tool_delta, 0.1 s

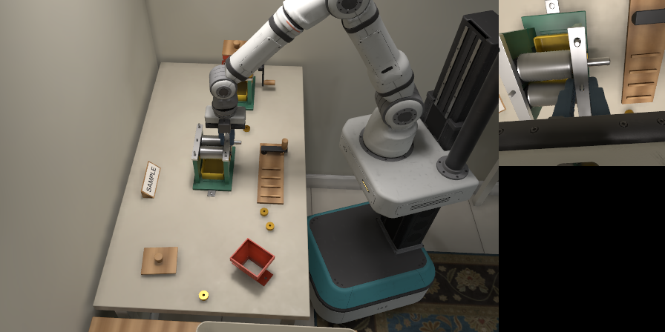R -71 1007 923, 1 100 0, 100 -1 -5, 17. Base. Camera 1142, 0 77 63, 100 1 0

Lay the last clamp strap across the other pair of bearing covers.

R500500500500500500511 B500500500
